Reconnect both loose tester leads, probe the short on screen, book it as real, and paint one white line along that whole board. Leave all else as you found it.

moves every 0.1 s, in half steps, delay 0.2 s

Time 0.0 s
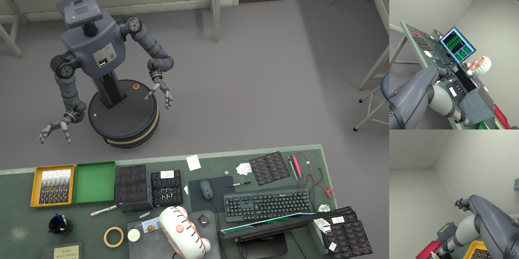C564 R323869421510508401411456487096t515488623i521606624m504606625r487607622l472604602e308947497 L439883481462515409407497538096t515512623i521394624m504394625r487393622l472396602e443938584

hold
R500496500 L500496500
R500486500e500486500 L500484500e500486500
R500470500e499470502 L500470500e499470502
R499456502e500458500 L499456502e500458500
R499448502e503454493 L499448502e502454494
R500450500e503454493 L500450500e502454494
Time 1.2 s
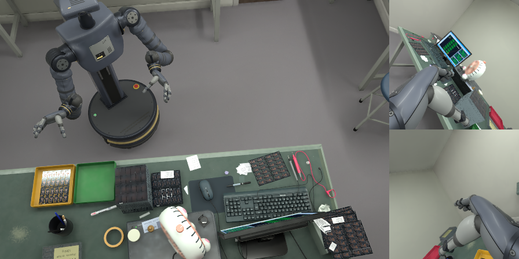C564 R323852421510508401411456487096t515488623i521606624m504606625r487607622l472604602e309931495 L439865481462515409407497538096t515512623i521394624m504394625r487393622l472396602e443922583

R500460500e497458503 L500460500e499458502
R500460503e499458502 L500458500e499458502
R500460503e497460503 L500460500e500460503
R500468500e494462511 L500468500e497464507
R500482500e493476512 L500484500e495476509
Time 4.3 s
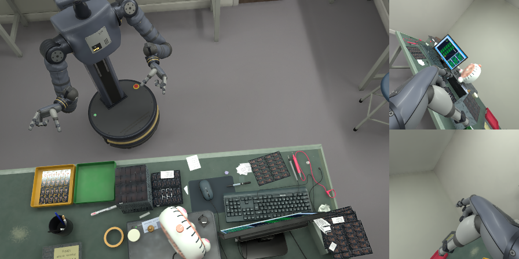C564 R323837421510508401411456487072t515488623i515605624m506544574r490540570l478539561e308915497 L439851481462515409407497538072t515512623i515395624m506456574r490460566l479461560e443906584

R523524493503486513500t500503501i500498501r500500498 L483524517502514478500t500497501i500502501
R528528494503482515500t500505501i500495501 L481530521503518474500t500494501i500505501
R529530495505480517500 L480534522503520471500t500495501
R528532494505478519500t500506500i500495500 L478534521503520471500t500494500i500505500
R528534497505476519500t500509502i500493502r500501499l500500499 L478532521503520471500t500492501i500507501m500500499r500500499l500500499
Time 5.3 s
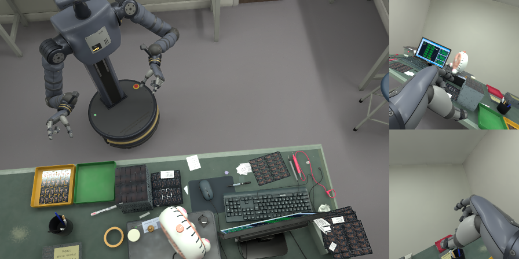C564 R337852419536521409435436459054t515499625i516593626m506544574r490541566l479539559e286914505 L429866490449539423429531563053t515500625i516407626m506457574r490460566l479461559e454899608

R521532506504476521500t500498497i500502494m500500501 L479530519504520470500t500503497i500496495m500500502
R521530509504476521500t500503493i500497492 L479528519504522470500t500500495i500502492
R518530512505478519500t500505492i500496492 L479528519503522471500t499496492
R518530512505478519500i500496492 L478530518503520471500i499504492
R519530515505478519500t500505491i500496493e450464501 L478530518504520470500t500495491
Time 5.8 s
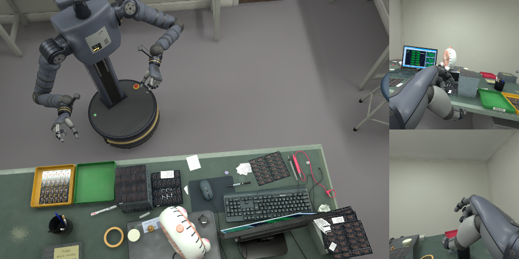C564 R343861420550532419458428445044t515506622i515586621m506544574r490541566l479539560e270907507 L423875496449556435453546576045t515495623i516413622m506456574r490460566l478461559e462889617

R517530517504478521500t500505491i500495492e454462499 L478528518504522470500t501494491i500505492
R519530518504476521500t501505492i501496494e451452491 L479530519503522471500t500494497i500503500
R522532520505476519500t501505495i501496496e445436479 L478532521503520471500t500491499i501509498m500500498r500500498l501500498
R521532522505478519500t501505497i501496498e449426471 L477530520504520470500t500497498i500502499m500500499r500499500l501500500
R521532525504478521500t500505499i500496500e454424468 L475530518504520470500t500495498i501506497m500500498r500500498l500500499
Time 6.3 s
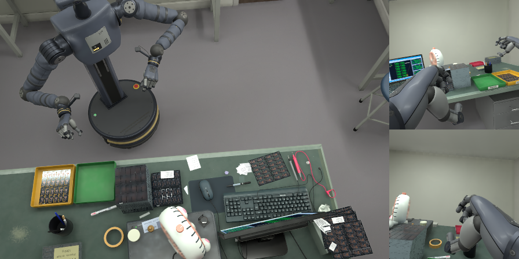C564 R349870425558546432485425436032t516514609i516579609m506544574r490541566l479539560e257896507 L418884501455571446482553583034t516487611i515420611m506456574r490460566l478461559e468880619

R523532526504478521500t500505499i500495500e462424464 L477532520504520470500t500503496i500497496m500500501r500500501l500500501
R524532527505478519500t500504500i500495500e472424462 L475534521503520471500t501495497i501505497
R523532529505478519500i501495500e479424460 L475534521503522471500t501500500i500500499m500500501r500500501
R521530528505478519500t501506500i501495500e487428459 L474534523505520471500t501500498i501504499m500500501
R521528528505480517500t501502500i501495500e495432458 L475534521504518473500t501497499i501505500e507490485
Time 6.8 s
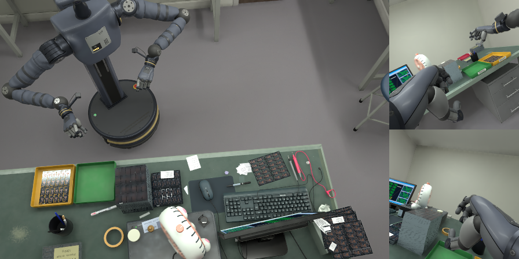C564 R355879432561559447512427433022t516521606i517572608m506544574r490541566l479539560e246876498 L412893507467583455513551585027t515482608i516424608m506456574r490460566l479461559e471874619

R519524521504484514500t501505500i500495500e501440460 L478528518503516477500
R516520513503488513500t500502499i500495498m500500499r500500499l500500499e506456467 L484520513501512483500i500505500
R509512505501492508500t500501500i500498500m500500501l501500500e505470478 L491512508500508490500t500498500i500503500
Rt500502500m500500501 Lt500497500
Rt500502499i500497499m499500500 L499500502t500497500
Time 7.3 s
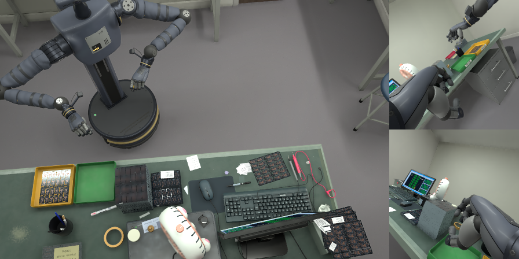C564 R360887439559570459534433434013t517527606i518565607m506544574r490541566l479539560e244860488 L406901513481590461537543582019t517478607i517431608m506456575r490460566l479461559e473872615

R500498500t501509497i502491496m500500497r500500497l500500498
Rt500501500i500499500m499500500r499500500l499500500 Lt500498499i501504499m500500499r500500499l500500499
Ri499503502m500500501r500500501 Lt500500499i500502499r500499500l501500500 B501500502
Rt500497502l500500501 Lt500497499i500503499r500500499l500500499 B505500509
Rr500500501 Lt500499500i499498500m500500501r500500501l500500501 B511500520
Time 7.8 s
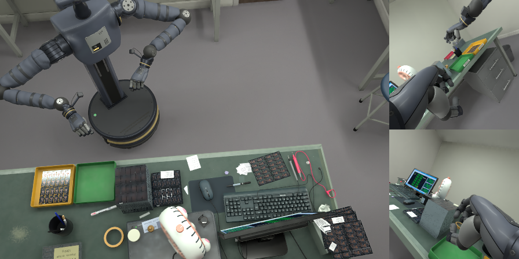C564 R360887439558571460536433435004t518532604i519559605m506544572r490541564l479539558e245858487 L406902513482590461539543582014t517474607i517434608m506456574r490460566l479461559e473872615

Ri500501500 Lm500500501 B517500531
R507502498 B522501540
B527501549
B532502557
L502502501 B536502563
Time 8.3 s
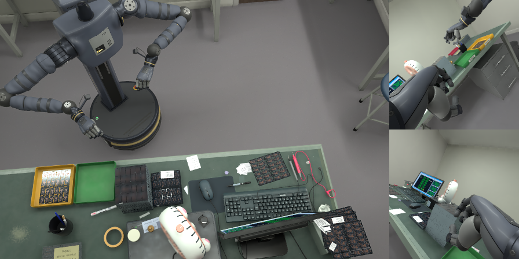C564 R377887436562571465541433438009t518529606i518564608m506544574r490540566l479539559e258858473 L416902514485590460532543585012t517472606i517433607m506456574r490460566l478461560e474872621

B539502569
B542503573
R503500503 L502500501 B544503579
B545503580
B545504580
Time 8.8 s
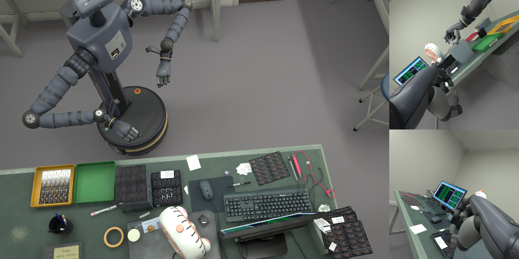C564 R426887435568571481555433450009t518529606i518564608m506544574r490540566l479539559e301858442 L444902520495590458510543590013t517472606i517433607m506456574r490460566l478461560e474872638

B544504580
B543503576
R499498502 B542503571
B540503569
B536503564
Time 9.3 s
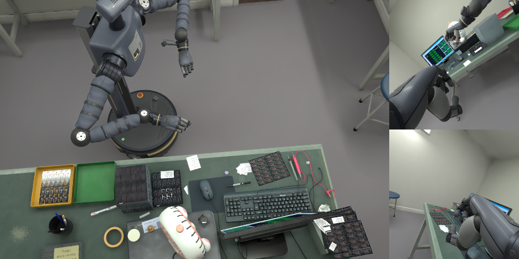C564 R484887450571571502568434468009t518529606i518564608m506544574r490540566l479539559e363858419 L476902537508590458483543589013t517472606i517433607m506456574r490460566l478461560e469872659

B532502556
B527502547
R496498499 B523502539
B517501530
R497500497 L498498499 B512501520
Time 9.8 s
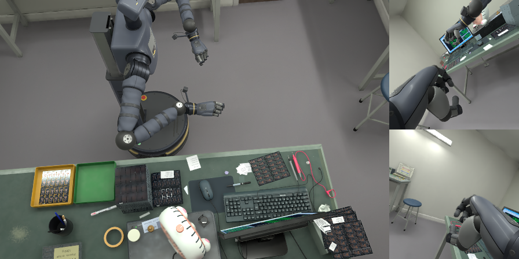C564 R524887473568571518573434485009t518529606i518564608m506544574r490540566l479539559e413858415 L497902556517590461463543583013t517472606i517433607m506456574r490460566l478461560e462872673

B506501511
R495498496 L497498497 B503501504
B506501501
B514501501
B521501500
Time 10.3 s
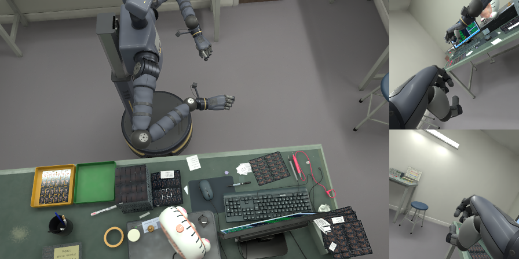C564 R534887481567571523574433490009t518529606i518564608m506544574r490540566l479539559e427858416 L502902562520590462458543580013t517472606i517433607m506456574r490460566l478461560e460872676

B528501497
B535501496
R500500500 B541500495
B546500494
B551500495
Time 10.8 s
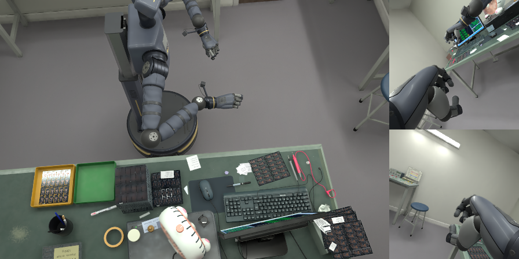C564 R547887483567571524574433490009t518529606i518564608m506544574r490540566l479539559e440858418 L514902564521590463457543579013t517473606i517433607m506456574r490460566l478461560e471872678

B556500496
B561500496
B565499496
B568499496
B570499497
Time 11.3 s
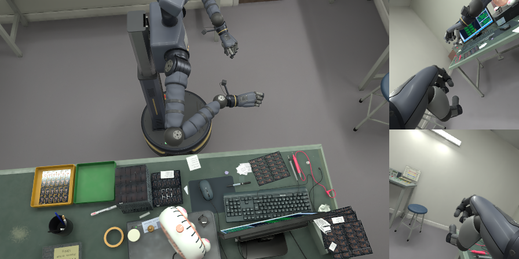C564 R575887485567571524574433490009t518529606i518564608m506544574r490540566l479539559e469858420 L542902565520590463457543580013t517473606i517433607m506456574r490460566l478461560e499872680

B571499498
B572499499
B573499500
B572499500
B571499501
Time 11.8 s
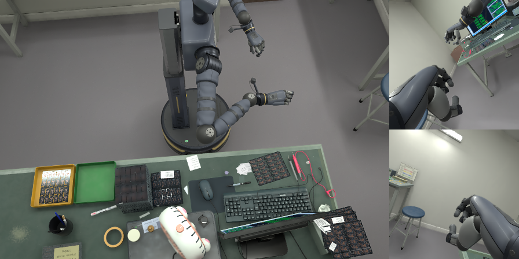C564 R613887487567571523574433490009t518529606i518564608m506544574r490540566l479539559e506858422 L580902567520590462458543580013t517473606i517433607m506456574r490460566l478461560e538872682

B570499501
B567499502
B564500502
B560500503
B556500501
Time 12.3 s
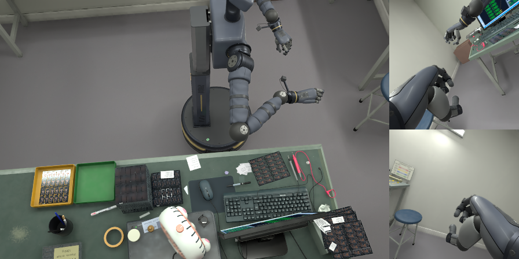C564 R651887489567571523574433490009t518529606i518564608m506544574r490540566l479539559e543858424 L619902569520590462458543580013t517473606i517433607m506456574r490460566l478461560e577872684

B551500500
B546500500
B540500500
B534500500
B527500500
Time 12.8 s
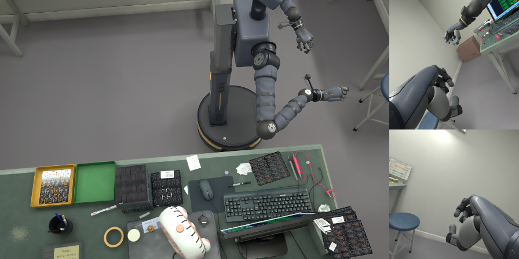C564 R681887491567571523574434490009t518529606i518564608m506544574r490540566l479539559e573858426 L648902572520590462457543580013t517473606i517433607m506456574r490460566l478461560e605872686

B520500500
B513500500
B507500500
B503500498
B503500493
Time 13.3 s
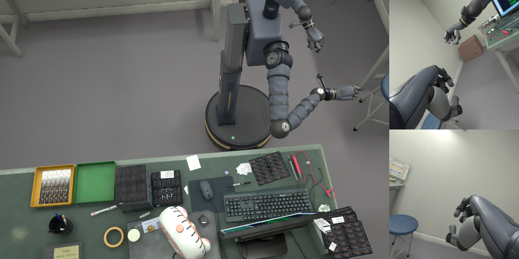C564 R694888492567571523574434490009t518529606i518564608m506544574r490540566l479539559e587858427 L661902572520590462457543580013t517473606i517433607m506456574r490460566l478461560e619872687

B506500486
B510499478
B513499472
R501502498 B516499466
L501500498 B519499461
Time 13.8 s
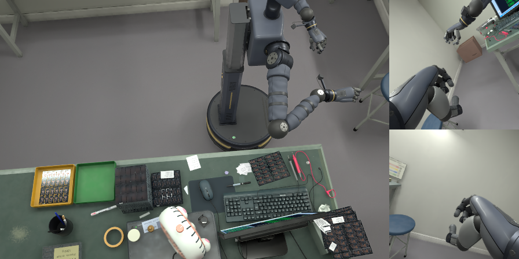C564 R694887487568571520573433487009t518529606i518564608m506544574r490540566l479539559e585858427 L664902569519590462461543581013t517473606i517433607m506456574r490460566l478461560e627872685

R498500499 B522499454
L501500498 B524499448
R501500498 B526498443
B529498438
R498500499 B531498435
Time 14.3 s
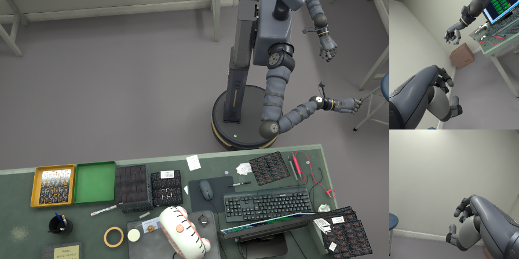C564 R691887468570571509570433475009t518529606i518564608m506544574r490540566l479539559e573858426 L675902554512590459474543587013t517473606i517433607m506456574r490460566l478461560e656872674

B533498431
B535497426
L498500499 B536497423
B537497421
B538497420
